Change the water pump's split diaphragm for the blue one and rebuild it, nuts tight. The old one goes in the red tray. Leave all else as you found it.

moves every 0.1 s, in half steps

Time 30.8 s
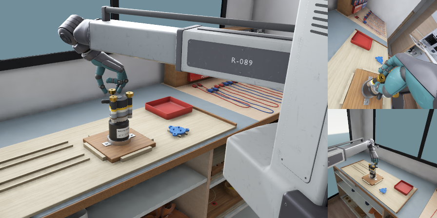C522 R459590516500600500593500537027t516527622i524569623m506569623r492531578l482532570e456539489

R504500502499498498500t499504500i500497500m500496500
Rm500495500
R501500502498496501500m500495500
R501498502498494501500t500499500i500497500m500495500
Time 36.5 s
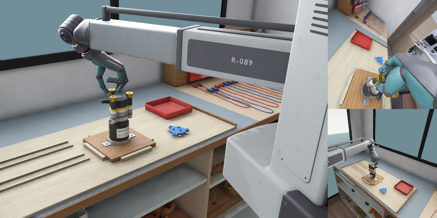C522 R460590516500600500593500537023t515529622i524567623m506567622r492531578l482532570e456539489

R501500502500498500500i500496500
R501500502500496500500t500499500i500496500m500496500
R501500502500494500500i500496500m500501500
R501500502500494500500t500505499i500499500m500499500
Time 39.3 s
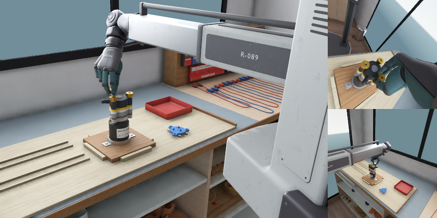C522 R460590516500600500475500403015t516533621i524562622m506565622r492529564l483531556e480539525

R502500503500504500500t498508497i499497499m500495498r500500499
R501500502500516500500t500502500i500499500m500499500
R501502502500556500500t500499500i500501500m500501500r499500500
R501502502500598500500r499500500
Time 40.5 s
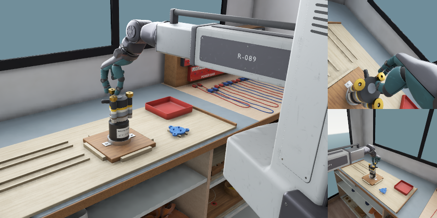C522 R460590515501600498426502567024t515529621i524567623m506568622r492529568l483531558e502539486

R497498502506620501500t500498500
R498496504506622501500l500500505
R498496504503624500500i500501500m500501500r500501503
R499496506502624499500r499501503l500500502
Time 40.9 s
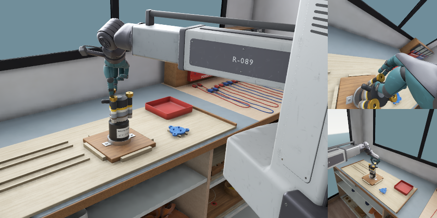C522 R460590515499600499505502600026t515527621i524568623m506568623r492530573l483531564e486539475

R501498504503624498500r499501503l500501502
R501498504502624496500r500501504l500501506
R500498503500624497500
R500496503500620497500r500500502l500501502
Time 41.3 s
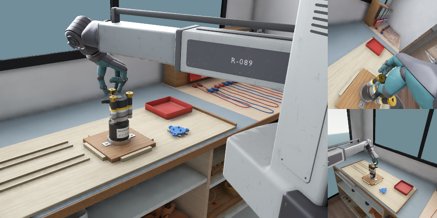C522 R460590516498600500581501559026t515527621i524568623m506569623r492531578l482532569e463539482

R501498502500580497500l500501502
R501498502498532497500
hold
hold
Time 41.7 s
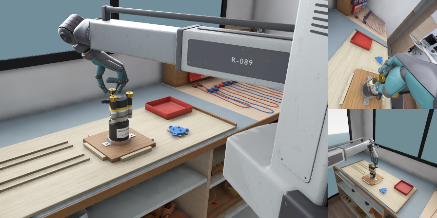C522 R460590516500600500593500537026t515527621i524568623m506569623r491531578l482532570e456539489

hold
R501500502500498500500t500503500i500497500m500496500
R501500502500496500500
Rt500503500i500496500m500496500
R501500502500496500500t500503500i500496500m500496500
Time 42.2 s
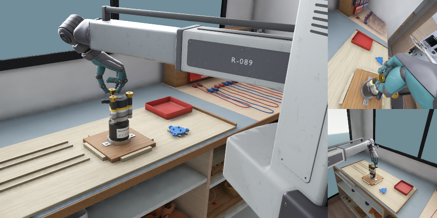C522 R460590516500600500592500539020t516529621i524565623m506565623r491531578l482532570e456539489

R501500502500492500500i500496500
R501500502500488500500i499500500m500499500r500500499
R501500502498478501500t500508497i499498499m500497498r500499497l500500498
R501500502498442501500t501513495i499496498m500494497r500499496l501499496
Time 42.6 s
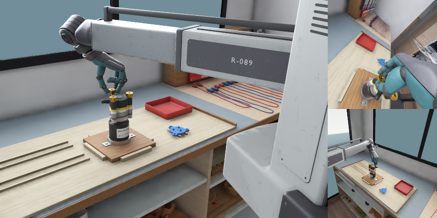C522 R459590516500600499585500552017t516531621i523563623m506564623r491531577l482532569e458539487

R503500500500404500500i499495498m500493497r500499496
R504500499500384500500t500513496i499494499m500492497r500499496l502499496
R504500502500380500500r500499496l501500496
R504500502500378500500r500499496l501500496
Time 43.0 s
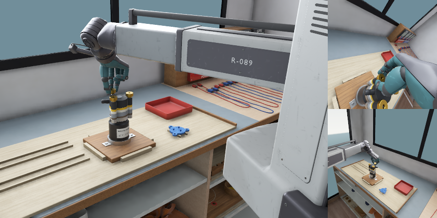C522 R459590516501600499519501598016t517531621i523562623m506563622r492530573l483531563e475539476

R506500501498378501500r500499496l501499496
R506502501498378501500t498513496r500499496l501500496
R506502501500378503500r500499496
R507502503500382503500r500499496l500500498
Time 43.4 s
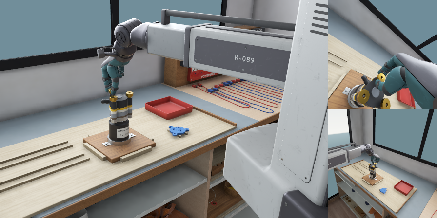C522 R460590515501600500436501577016t517532621i523562623m506564622r492528569l484531559e496539479

R507502503497384502500r500500496l500500498
R506502505497382502500
R506502505497378502500
R506502505497378502500t498511496r500500497
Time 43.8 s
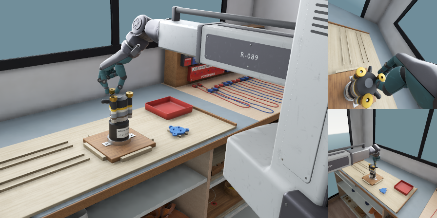C522 R460590515501600501400501502016t516533621i523563623m507564622r492528566l484531557e504539497

R505502506496378501500
R505502506497378500500
R503502508497378500500
R502502506496378498500
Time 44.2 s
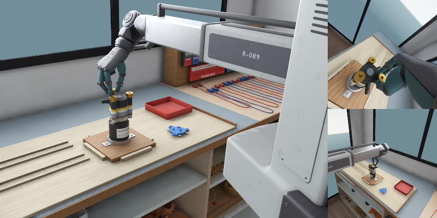C522 R460590515500600501435501424016t516532621i523562623m507565622r492528565l484531556e494539518

R502500506496384498500
R502500506496422498500
R501500504496468498500
hold
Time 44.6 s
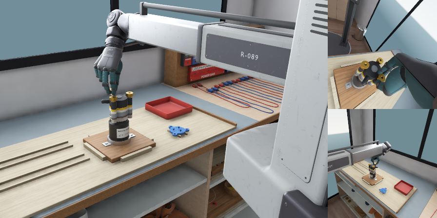C522 R460590516499600500475500403016t516532621i523562623m507564622r492528565l484531556e481539525

hold
R502500503500506500500t499509497i500496499m499493498
R502500503500516500500t500504499i500498500m500497499r500500499
R502502503500556500500t500499500i500501500m501500500r500500501
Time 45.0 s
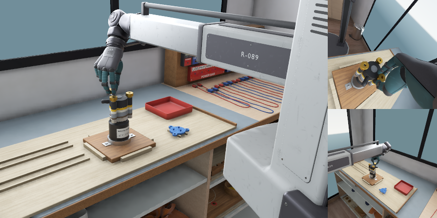C522 R460590516500600500466500406017t515532621i524563623m506565623r492528565l484531556e482539525

R501502502500596500500m501500500r499500500
R502502499500618500500t500499500i499501500m500500499r500500499
R501500502501622502500t500499500m499500499r500500499
R501500502503622500500t501497500i500503500m499501499
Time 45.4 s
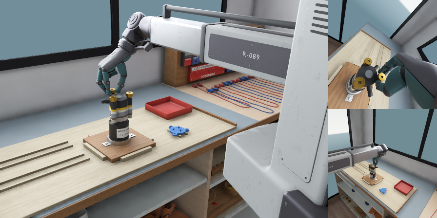C522 R460590516501600499407500462021t515530621i523565623m507567622r492528566l484531556e498539514

R500500500503622500500i500502499m500502500
R500498500503622500500
R500498500504622502500i500500499m500500501
R500498500504620502500m500499500
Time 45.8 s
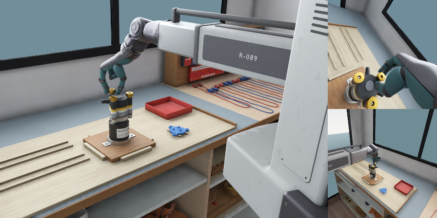C522 R460590515501600499412501548025t516528621i524567622m507569623r492528566l484531556e504539492

R498496501504618502500t499499500i500501500r500501505l500499504
R500496503503618500500m499500500r500501506l499500508
R500496503504622499500m500501500r500501506
R498496504504622499500r499502505
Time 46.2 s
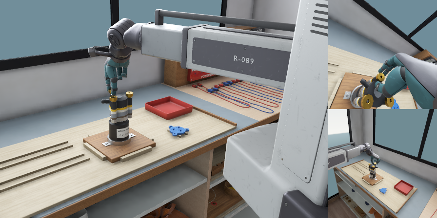C522 R460590515500600498479501598026t515527621i524568622m506568623r492529572l483531563e492539476

R498496504504622499500i500501500r499502505l500500502
R498498504503622498500r500501503l500501502
R500498503502624499500t500499501r500501503l500502506
R501498504502624499500
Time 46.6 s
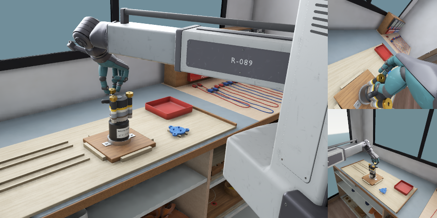C522 R460590516498600500562501578027t515526622i524569622m507569623r491531577l482532567e470539478

R502498503500618497500
R501498502498578497500r500500501
R501498502
R501498502499506498500l500500501
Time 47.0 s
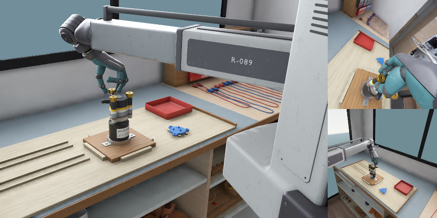C522 R460590516500600500590501543027t515526622i524569622m507569623r491531579l482533570e457539488

Rl500500501
hold
Rt500502500i500502501m500499501
Rt500506500i500499501m500496501
R501500502500498500500i500496500m500495500
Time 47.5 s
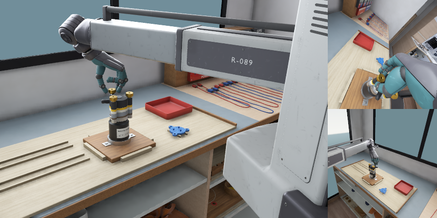C522 R460590516500600500591500542025t515528622i524570623m507568623r491531579l482532570e457539488

Rt500505500i500493500m500494500
R501500502500496500500t500503499i500497500m500498499r500500499
R502500503500496500500t501508497i500496499m499495498r500500497l500500499
R502500503500494500500t501514495i499495499m499493497r500499496l501499496
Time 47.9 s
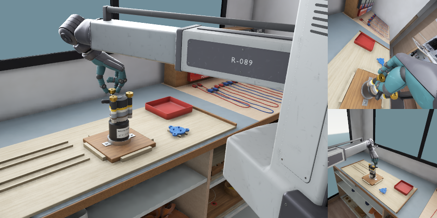C522 R459590516500600500590500545019t515530622i524564623m506565623r491531578l482532570e457539487

R502500503500490500500t501516494i499494498m499492496r500499496
R503498500500482500500t501513496i499496499m500493498r500499496l502499496
R503498500498450501500t500514495i499495499m500492497r500499496l501500496
R503500500498414501500t500515495r500499496l501500496
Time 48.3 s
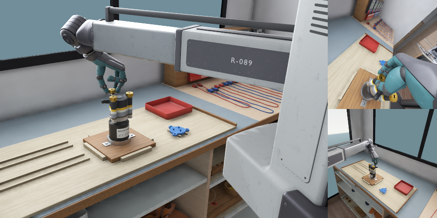C522 R459590516500600499580501560017t516531622i523562622m506564623r492530574l483531564e461539484

R503500500500394500500r500499496l501499496
R503500500500388500500t499515495r500499496l501500496
R504500502500388500500r500499496l500500496
R506500501500388500500r500499496
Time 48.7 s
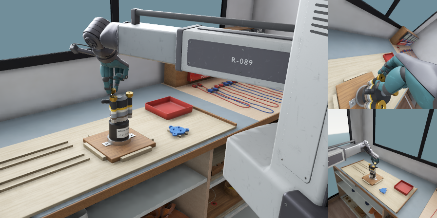C522 R459590515501600499513501599016t516531622i523562623m506563623r492529569l484531559e480539475

R506502501500388500500r500500496l500500498
R507502503500388503500t498515495r500500496
R507502503500390503500
R507502503498390501500
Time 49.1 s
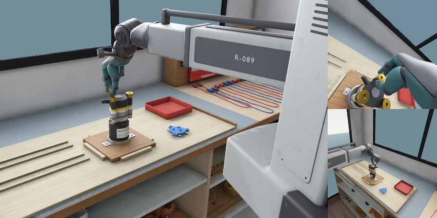C522 R459590515501600500438501578016t517532622i523563623m506564623r492529566l483531557e498539480

R505504504498388501500r500500497
R506504505497388502500
R505502506497388502500
R505502506497388502500t497513495i499493498
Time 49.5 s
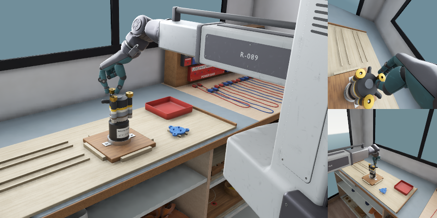C522 R460589515501600500400501509016t516532622i523563623m506564623r492528565l483531556e504539498

R505502506498390501500
R503500508497390500500
R503498508497388500500
R500494507497394500500
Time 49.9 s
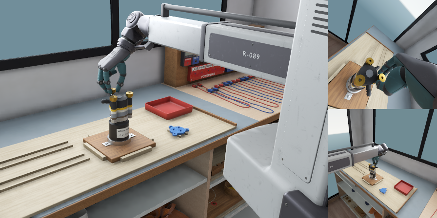C522 R460589515500600501424501435016t514532622i523562622m506565623r492528565l483531556e495539517

R500494507497428500500
hold
R502498503497494500500
hold
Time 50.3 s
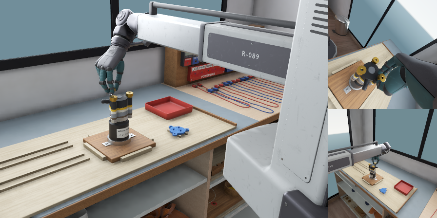C522 R460589516500600500448500414016t513533621i523562622m506565623r492528565l483531556e488538523

Rt502513496i499495499m500490496
R500500503t502511496i500496499
R500500503500504500500t502513496i499495499
R501496502500530500500t501510497i499496499m500491497
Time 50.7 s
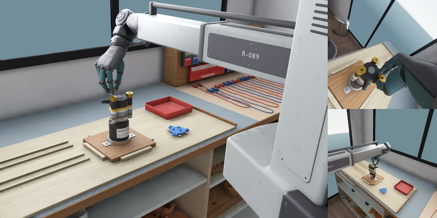C522 R460589516500600500448500415016t514532622i524562622m507565623r492528565l483531556e488538523

R501490502500558500500t500508497i499497499m500492497
R501488502500574500500t500509497
R501486502501576502500t501511497i499495499m499491497
R502482499501552502500t502513496m499491497
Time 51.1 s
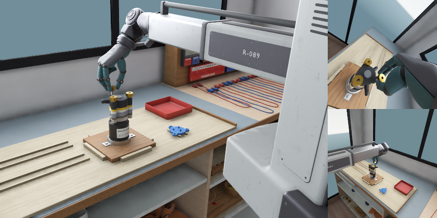C522 R460587516500600500414500449017t514532622i523562622m507565623r492528565l483531556e498536515

R503474498500522500500t502514495
R501460494500510500500t502512496i500497499
R499450488501514502500t501509497m500493497
R501444470501524502500
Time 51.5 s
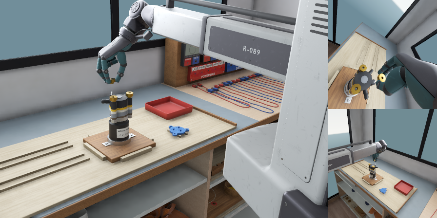C522 R460579514500600500408500462016t514532622i524562622m506565623r492528565l483531556e500530510

R500444448500532500500
R499464424500540500500t501511496m499492497
R496490409500548500500t502513496i499496499m499491497
R496516406500554500500t502514495i499495499
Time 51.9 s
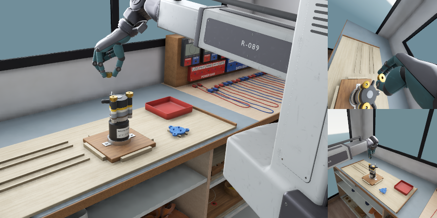C522 R459572499500600500401500489016t514532622i524562622m506565623r492528564l483531556e504524489

R498536412500558500500
R499554424501558502500m500490496
R498566432501560502500
R497572441500560500500
